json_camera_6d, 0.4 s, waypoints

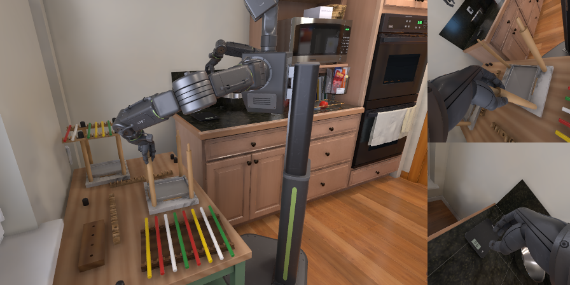R -26 -429 1569, 2 94 34, -64 -25 72, 18, tips 13 24 104, 20 55 105, 5 55 105, -9 34 55, -18 33 50. L -252 67 928, -2 93 37, -24 35 -90, 12, tips 13 -26 105, 20 -52 105, 5 -50 105, -9 -36 47, -18 -35 43. Base. Camera 614, -2 -94 -35
{"right": {"position": [-0.026, -0.429, 1.569], "rotation": [-0.765, 0.236, -0.600, -0.644, -0.252, 0.722], "gripper": 0.018, "thumb": [0.013, 0.024, 0.104], "index": [0.020, 0.055, 0.105], "middle": [0.005, 0.055, 0.105], "ring": [-0.009, 0.034, 0.055], "little": [-0.018, 0.033, 0.050]}, "left": {"position": [-0.252, 0.067, 0.928], "rotation": [0.969, 0.110, -0.219, -0.244, 0.350, -0.904], "gripper": 0.012, "thumb": [0.013, -0.026, 0.105], "index": [0.020, -0.052, 0.105], "middle": [0.005, -0.050, 0.105], "ring": [-0.009, -0.036, 0.047], "little": [-0.018, -0.035, 0.043]}, "base": [0.000, 0.000, 0.000]}

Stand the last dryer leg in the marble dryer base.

{"right": {"position": [-0.026, -0.429, 1.569], "rotation": [-0.765, 0.235, -0.600, -0.644, -0.252, 0.722], "gripper": 0.018, "thumb": [0.013, 0.024, 0.104], "index": [0.019, 0.055, 0.106], "middle": [0.005, 0.055, 0.105], "ring": [-0.009, 0.034, 0.055], "little": [-0.018, 0.033, 0.050]}, "left": {"position": [-0.251, 0.053, 0.924], "rotation": [0.969, 0.109, -0.220, -0.244, 0.349, -0.905], "gripper": 0.018, "thumb": [0.013, -0.023, 0.105], "index": [0.020, -0.056, 0.105], "middle": [0.005, -0.053, 0.105], "ring": [-0.009, -0.036, 0.047], "little": [-0.018, -0.035, 0.043]}, "base": [0.000, 0.000, 0.000]}
